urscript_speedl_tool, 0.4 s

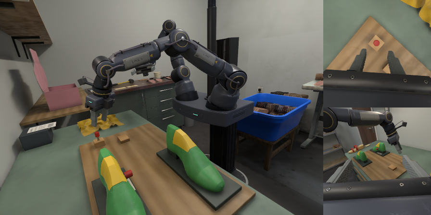R -122 70 930, -4 7 -100, -99 10 5, 110. L -279 225 582, -34 93 13, 37 0 93, 46. Base. Camera 356, -3 31 95, 100 9 0

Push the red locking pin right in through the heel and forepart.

speedl(in_tool([0.000, 0.000, 0.000, 0.00, 0.00, 0.00]), a=5) # right
rq_move(0) # right
speedl(in_tool([0.003, -0.001, 0.007, 0.01, 0.03, -0.03]), a=5) # left
rq_move(154) # left
set_base([0.000, 0.000, 0.000])
